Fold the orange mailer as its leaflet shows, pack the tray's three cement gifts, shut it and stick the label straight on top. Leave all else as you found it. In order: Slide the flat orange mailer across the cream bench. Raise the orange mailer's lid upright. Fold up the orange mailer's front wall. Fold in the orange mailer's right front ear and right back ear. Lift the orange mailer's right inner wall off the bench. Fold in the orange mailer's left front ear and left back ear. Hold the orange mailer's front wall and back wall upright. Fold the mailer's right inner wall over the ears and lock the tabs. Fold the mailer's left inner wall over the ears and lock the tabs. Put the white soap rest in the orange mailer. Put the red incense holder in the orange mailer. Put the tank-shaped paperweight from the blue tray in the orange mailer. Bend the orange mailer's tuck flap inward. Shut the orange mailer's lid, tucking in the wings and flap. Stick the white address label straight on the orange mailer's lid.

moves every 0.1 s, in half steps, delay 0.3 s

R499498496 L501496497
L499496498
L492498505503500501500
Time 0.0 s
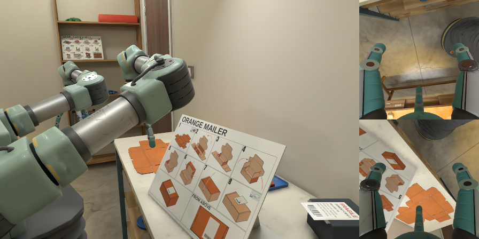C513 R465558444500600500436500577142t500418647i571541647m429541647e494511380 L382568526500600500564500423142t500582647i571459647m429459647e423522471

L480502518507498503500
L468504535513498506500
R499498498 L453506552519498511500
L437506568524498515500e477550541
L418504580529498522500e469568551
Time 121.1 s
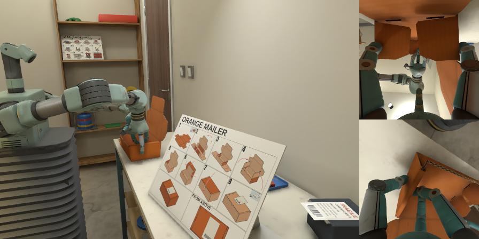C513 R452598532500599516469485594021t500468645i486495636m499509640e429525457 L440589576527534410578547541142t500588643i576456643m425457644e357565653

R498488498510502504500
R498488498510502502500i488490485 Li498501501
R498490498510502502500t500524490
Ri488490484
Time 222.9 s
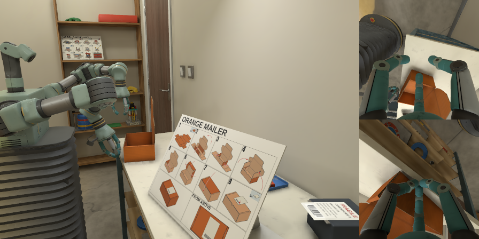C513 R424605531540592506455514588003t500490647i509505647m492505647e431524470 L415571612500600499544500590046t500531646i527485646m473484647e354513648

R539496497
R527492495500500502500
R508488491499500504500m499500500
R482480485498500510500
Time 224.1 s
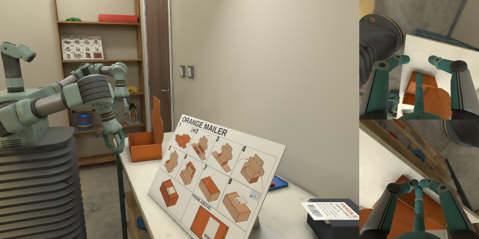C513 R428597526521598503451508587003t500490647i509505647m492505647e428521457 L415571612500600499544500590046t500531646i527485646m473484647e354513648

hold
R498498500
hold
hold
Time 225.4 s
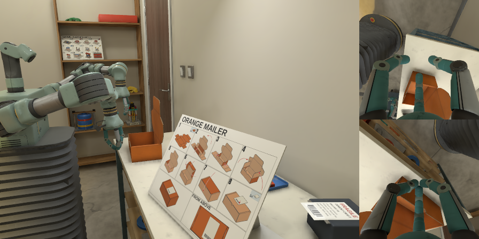C513 R427593524510599501449504586004t500490647i509505647m492505647e428519455 L415570612500600499544500590046t500531646i527485646m473484647e354513648

R498438498e500446500 L498438500e505446497
R498434500e498442500 L498434500e505442495
R498438500e498446500 L498436500e505446495
R498446500e500452500 L496444497e507450497
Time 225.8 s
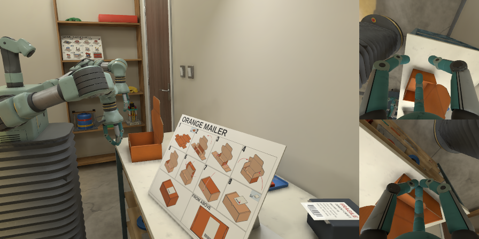C513 R427586524510599501449504586004t500490647i509505647m492505647e428514455 L415564612500600499544500590046t500531646i527485646m473484647e354507648

R498448498e502452500 L496448497e507452497
R498446498e502450500 L498446498e507450497
R498446498e502450500 L498448498e507450497
R498446498e502450500 L498446498e507450497
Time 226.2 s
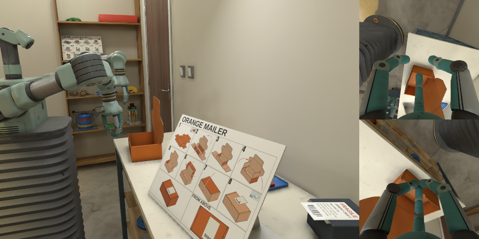C513 R427576524510599502449504586004t500490647i509505647m492505647e427505455 L415554612500600499544500590046t500531646i527485646m473484647e354497648

R498444498e502450500 L496444497e507448497
R498444500e502448500 L498442498e507448497
R498444500e502448500 L498442498e507446497
R498446500e502448500 L498444500e507448497
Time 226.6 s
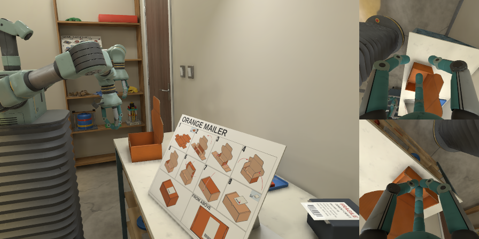C513 R427568524510599501449504586004t500490647i509505647m492505647e427496455 L415545612500600499544500590046t500531646i527485646m473484647e354489648

R498446498e502450500 L498446500e507448497
R498444498e500448500 L496444497e507448497
R498444498e500450500 L496446497e507448497
R498446498e502450500 L496446497e507450497
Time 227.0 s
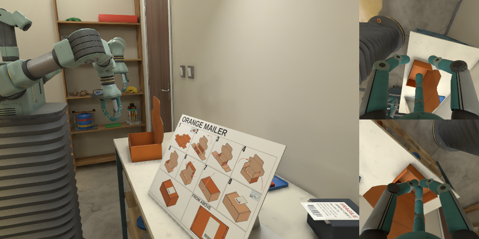C513 R427558524510599502449504586004t500490647i509505647m492505647e427487455 L415536612500600499544500590046t500531646i527485646m473484647e354480648

R498448498e502452500 L498448498e509450497
R498454500e504454503 L498454498e508454499
R498464500e504464503 L498464498e508462499
Re504478503 L498478500e508476499
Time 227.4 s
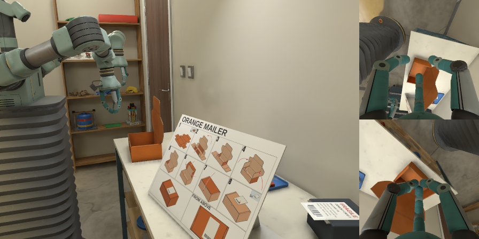C513 R427549524510599501449504586004t500490647i509505647m492505647e427478454 L415527612500600499544500590046t500531646i527485646m473484647e354471648

R496490497
R496496497
hold
hold
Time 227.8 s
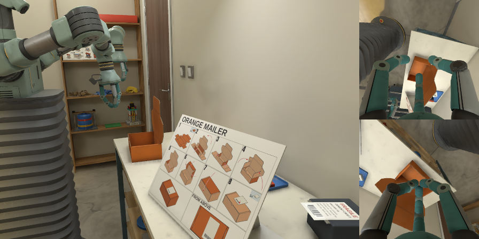C513 R427544524511599502449504586004t500490647i509505647m492505647e428471455 L415522612500600499544500590046t500531646i527485646m473484647e354464648

hold
B500499501
B501494505
B501486512
B502477519
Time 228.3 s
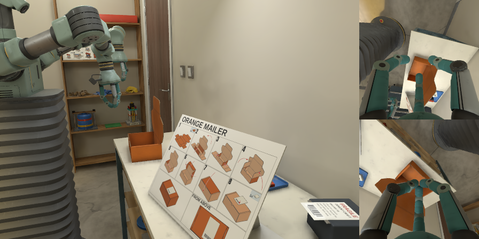C513 R427544524510599501449504586004t500490647i509505647m492505647e428471455 L415522612500600499544500590046t500531646i527485646m473484647e354463648

R502498490502500500500 L500494488 B504468526
B505459533
B506452539
B507446544
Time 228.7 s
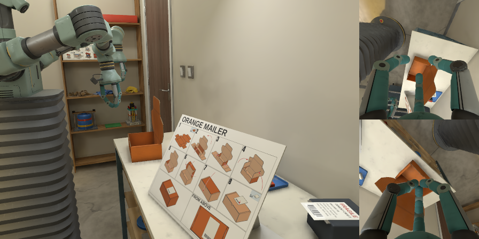C513 R428544524511599501446505584004t500490647i509505647m492505647e432471453 L414522611500600499541501591046t500531646i527485646m473484647e352463644

B508442549
B508438553
B509435555
B510433556
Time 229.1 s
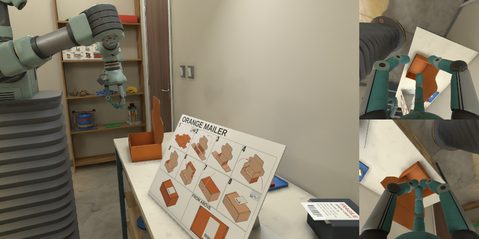C513 R436544517510599503437504578004t500490647i509505647m492505647e447471448 L412522602500600499531500595046t500531646i527485646m473484647e347463629

B510433556
B509433555
R499498497 B509435553
B508439551
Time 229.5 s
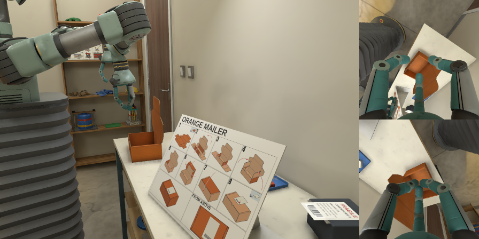C513 R447544511509599505425504566004t500490647i509505647m492505647e469471445 L409522591501600499515500599046t500531646i527485646m473484647e340463607

B508444547
B507449543
B506456537
B504463531
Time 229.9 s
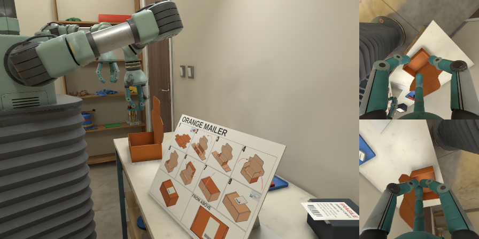C513 R459544506508599506416504553004t500490647i509505647m492505647e491471445 L410522579500600500499500600046t500531646i527485646m473484647e338463584

B503471524
B502480517
B501489509
hold
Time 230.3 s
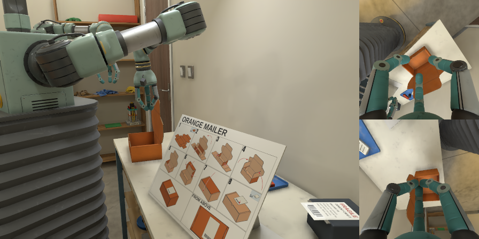C513 R468544504507599507410503543004t500490647i509505647m492505647e507471447 L411522571500600500488500599046t500531646i527485646m473484647e339463568

hold
hold
hold
hold
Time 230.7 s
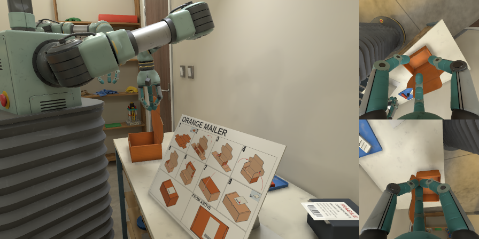C513 R471544504507599508409504540004t500490647i509505647m492505647e511471448 L411522569500600500484500599046t500531646i527485646m473484647e339463564

hold
R518506490500494500500t500493500i506504500m494504500
R537514486499486501500t500484500i514508500m486508500
R562524477497476500500t500477500i520512500m480512500
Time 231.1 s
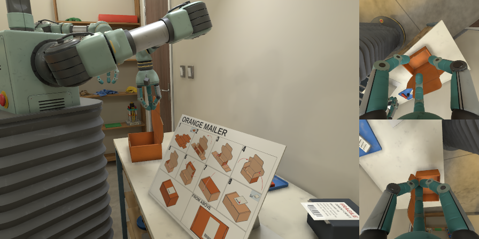C513 R470544505508599507409504540004t500490647i509505647m492505647e511471448 L410522570501600500484501599046t500531646i527485646m473484647e339463564

R581530473496468501500t500474500i523514500m477514500
R593534472496464501500t500474500i524514500m476514500
R598536473496462501500t500479500i520512500m480512500
R600534476497462500500
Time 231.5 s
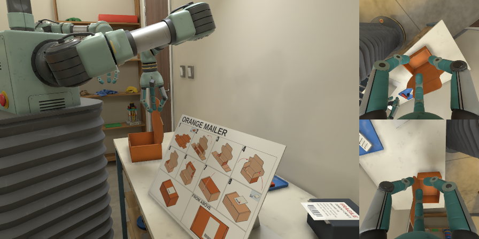C513 R475546503507600507406504534030t500475647i520511647m480511647e513472444 L410522570501600500484500599046t500531646i527485646m473484647e339463564

R602532480497462500500
R605528486496462499500
R606528490496460499500
R609524493496460499500i501500500m499500500
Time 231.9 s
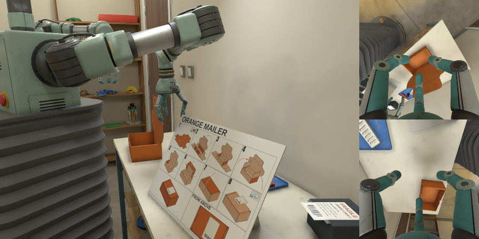C513 R491552499504600506401503514087t500448647i544526647m456526647e518477433 L410522569501600500484500599046t500531646i527485646m473484647e339463564

R607524495496462499500
R606524496496462499500
R603526496496462499500
R599530495496460499500
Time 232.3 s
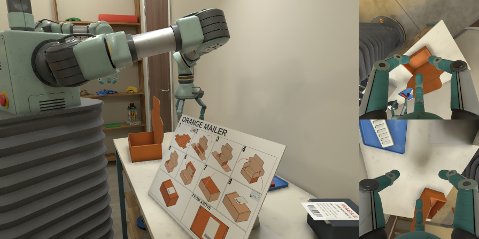C513 R509558497503600504400503491091t500446647i546527647m454527647e520480427 L410522569501600500484500599046t500531646i527485646m473484647e339463564

R595536493496460496500
R588548492496462496500
R582556489496462496500
R575568487497462497500
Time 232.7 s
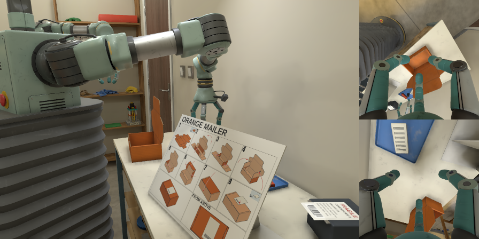C513 R527562497502600502405503469092t500446647i547527647m453527647e521483427 L410522569501600500484500599046t500531646i527485646m473484647e339463564

R568576486497462497500
R562584483497462497500
R557584483496462496500
R548574483497466497500
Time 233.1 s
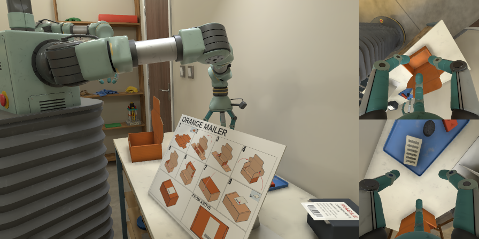C513 R542572495503600500414503449092t500446647i547527647m453527647e521489431 L410522569501600500484500599046t500531646i527485646m473484647e339463564

R538558487497474497500
R523536492500484497500
R510516496500492497500
hold
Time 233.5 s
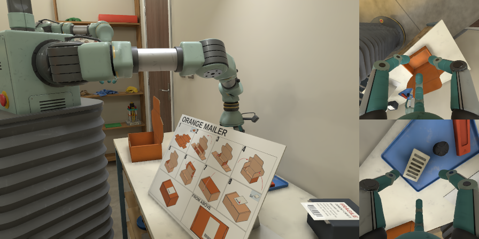C513 R552586493505600499427502432092t500446647i547527647m453527647e521499434 L410522569501600500484500599046t500531646i527485646m473484647e339463564

hold
hold
hold
hold
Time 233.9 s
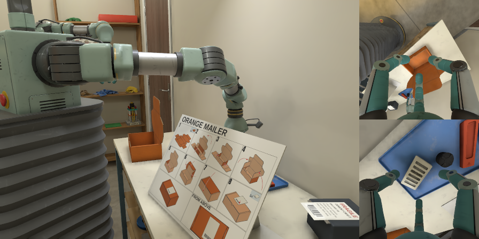C513 R555591492506600499432503426092t500446647i547527647m453527647e520503436 L410522569501600500484500599046t500531646i527485646m473484647e339463564

R496496499
hold
R496494499
hold
R496496499
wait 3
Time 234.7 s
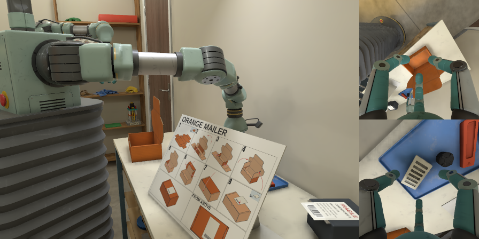C513 R555591492506600498432503427092t500446647i547527647m453527647e520503436 L410522569501600500484500599046t500531646i527485646m473484647e339463564

R494506500
R492518500500502500500
R489534503500504500500
R487542504500506500500
R487546504
R489544503
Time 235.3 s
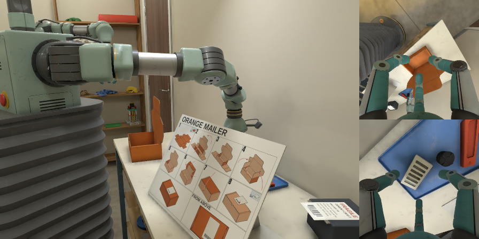C513 R555592492506600498432503427092t500446647i547527647m453527647e520504436 L410522569501600500484500599046t500531646i527485646m473484647e339463564

R494538500
R496534499
R497528497
R497520497
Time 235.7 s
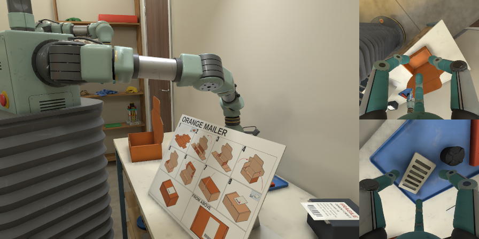C513 R553600493505600498430502429092t500446647i547527647m453527647e519509439 L410522569501600500484500599046t500531646i527485646m473484647e339463564

R497510497
R497504497
hold
hold
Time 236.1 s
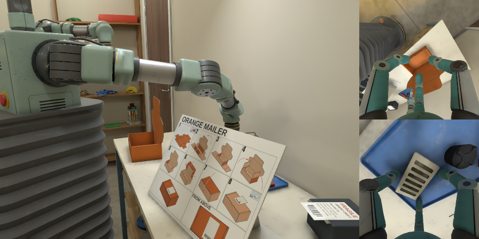C513 R553605493505600498430502429092t500446647i547527647m453527647e518513440 L410522569501600500484500599046t500531646i527485646m473484647e339463564

Rt500504500i497498500m503498500
Ri496498500m504498500
Rt500504500i496498500
Rt500505500i496498500m504498500
Ri496498500m504497500
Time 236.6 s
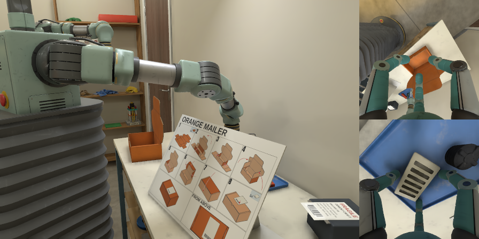C513 R553606493505600498430503429089t500448647i546526647m454526647e518513440 L410522569501600500484500599046t500531646i527485646m473484647e339463564

Rt500505500i496497500m504497500
Rt500499500i496497500m504497500
Ri496497500m504498500
Rt500502500i499499500m501499500
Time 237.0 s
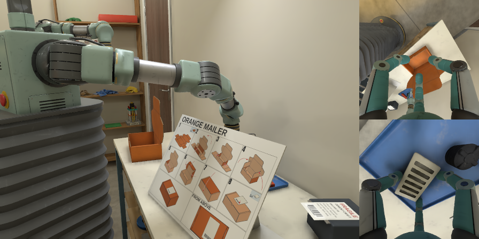C513 R553606493505600498430503429079t500453647i541524647m459524647e518513440 L410522569501600500484500599046t500531646i527485646m473484647e339463564

Rt500509499i492495499m508495499
Rt500515497i485491496m515491496
Rt500518496i480488494m520488494
R496494499i485489495m515489495
R496480499t500521496i487488496m512488496
R497462497i492488497m508488497
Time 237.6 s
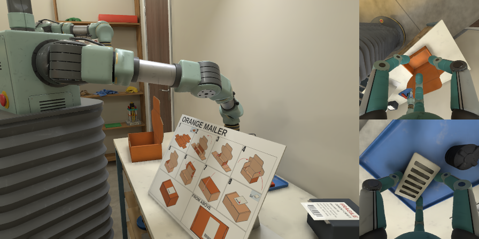C513 R553606493506600498430503429068t500454647i534522646m466522646e518513440 L410522569501600500484500599046t500531646i527485646m473484647e339463564

R499438499i493487497e506458497
R496420499500502500500i494486497m506487497
R487404501500506500500
R477398503500512500500
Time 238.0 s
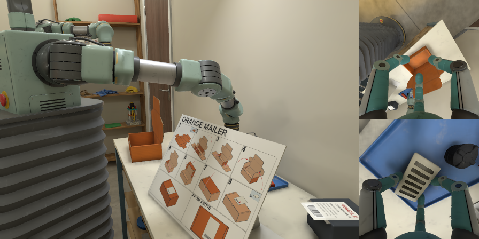C513 R553604493506600498430503429058t500455647i525521645m474521644e518512440 L410522569501600500484500599046t500531646i527485646m473484647e339463564

R462394507500522500500i495485496m505486497
R445392513500532500500
R425390515500542500500
R408390515500548500500i496485497m504486497
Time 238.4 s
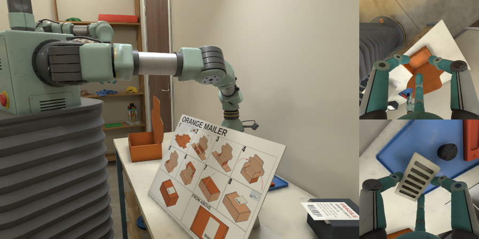C513 R552591494506600498428503431058t500454647i525521645m474521644e520501436 L410522569501600500484500599046t500531646i527485646m473484647e339463564

R390398514500554500500
R377412510500554500500
R364430505499556501500
R354444501499556501500i497485497m503485498
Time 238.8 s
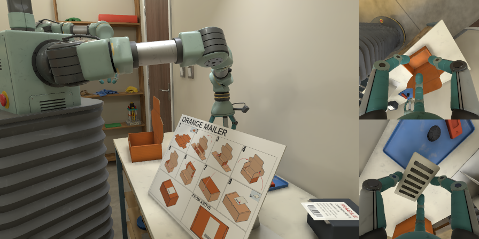C513 R541573496505600497415503448058t500454647i526520645m474520645e520489433 L410522569501600500484500599046t500531646i527485646m473484647e339463564

R349454501499556501500
R346462501500556500500e484474535
R347474508500556500500e482482549
R349486515500556500500t500522495i498485497m502485497
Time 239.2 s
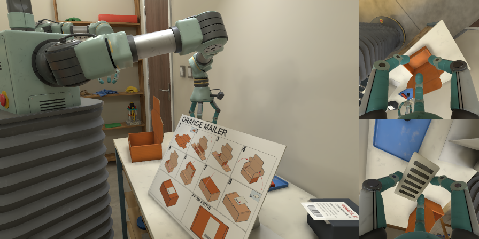C513 R519560498504600496403503477058t500454647i526520645m474520645e519480432 L410522569501600500484500599046t500531646i527485646m473484647e339463564

R351504527499556501500
R353518537499556501500
R356528545500556503500i499485497m501485497
R363534552501556501500i490490496m510491496
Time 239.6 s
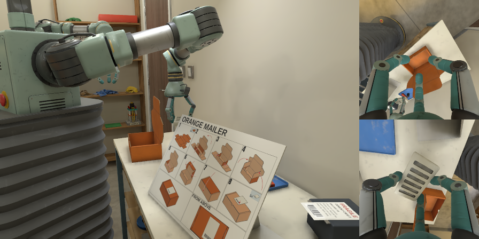C513 R494556499503600495400504509059t500453647i526519645m474519645e516476439 L410522569501600500484500599046t500531646i527485646m473484647e339463564

R380540563501556501500
R401546576500556500500
R431556595500556500500m508488496
R456562612501556501500
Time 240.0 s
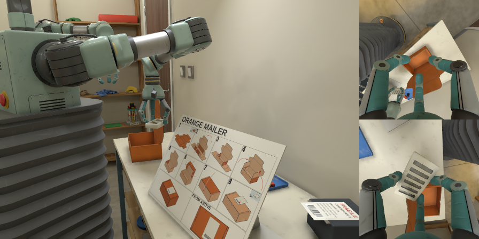C513 R470560507501600494408503540058t500453647i526519645m474519645e510481456 L410522570501600500484500599046t500531646i527485646m473484647e339463564

R477566624501556501500
R488568627503554500500i493487496m507487496
R494560613501546499500
R497548591501538499500
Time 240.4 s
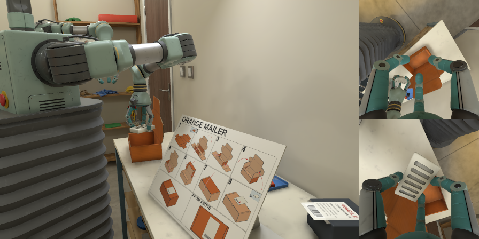C513 R456569522499600493426504567057t500454647i524521645m476521645e500491473 L410522570501600500484500599046t500531646i527485646m473484647e339463564

R500528554
R501510524503512500500i493486496m506486497
hold
R503496497
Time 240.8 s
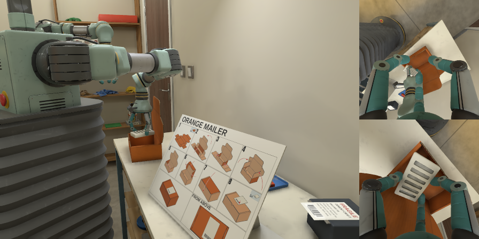C513 R454580542497600494447504585057t500454647i524521645m476521645e487502485 L410522570501600500484500599046t500531646i527485646m473484647e339463564

Ri492489496m508489496
hold
hold
hold
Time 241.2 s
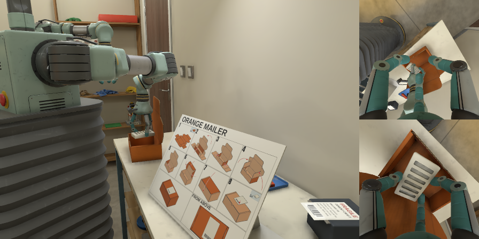C513 R454582545497600495452503588057t500454647i524520645m476520645e485504486 L410522569501600500484500599046t500531646i527485646m473484647e339463564

R501496496
R503496494
hold
hold
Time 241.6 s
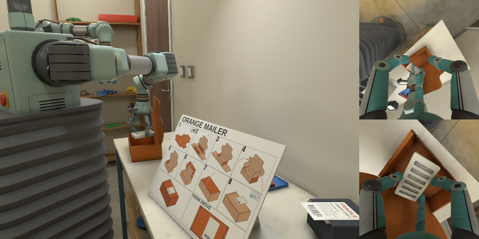C513 R454582546497600495452503588056t500454647i524521644m476521645e485504486 L410522570501600500484501599046t500531646i527485646m473484647e339463564

hold
R503508497
R506520497
R508536497
R511546497
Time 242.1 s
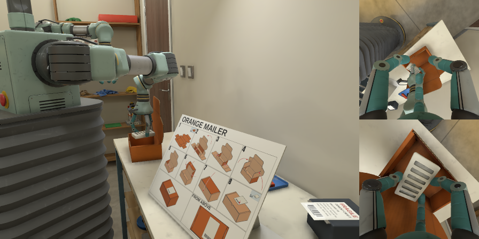C513 R454582545497600495452503588056t500454647i524521644m476521645e485504486 L410522570501600500484500599046t500531646i527485646m473484647e339463564

R510552499
R506554497
R503554497
R501552496
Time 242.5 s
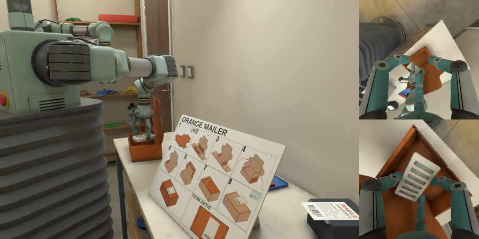C513 R456588545497600495452503588056t500454647i524521644m476521645e485508486 L410522570501600500484500599046t500531646i527485646m473484647e339463564

R501550496
R499544496
R499536496
R499526496
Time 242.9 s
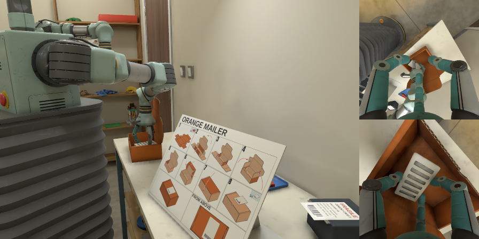C513 R457597546497600495452503588056t500454647i524521644m476521645e483514486 L410522570501600500484500599046t500531646i527485646m473484647e339463564

R500516497
R500510497
hold
R501500496
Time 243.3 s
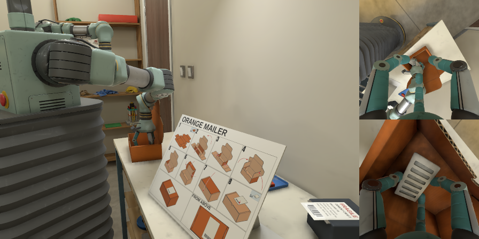C513 R456605546497600495452503588056t500454647i524521644m476521645e481519487 L410522570501600500484500599046t500531646i527485646m473484647e339463564

hold
hold
hold
Rt500516497i494493497m506493497
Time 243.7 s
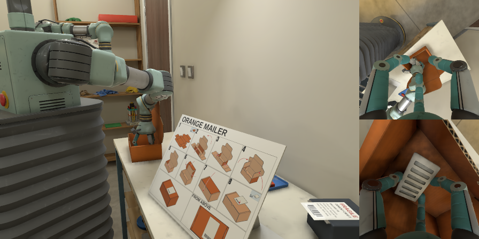C513 R456607546497600495452503588056t500454647i524521644m476521645e481521487 L410522570501600500484500599046t500531646i527485646m473484647e339463564

Rt500505499i498497499m502497499
Rt500499500i501500500m499500500
Rt500498500i503501500m497500500
Rt500497500i504501500m496501500
Rt500496500i504502500m496502500
Rt500491500i515505502m484506502
Rt500494500i515504502m484504502
Rt500499500i513502502m487502502
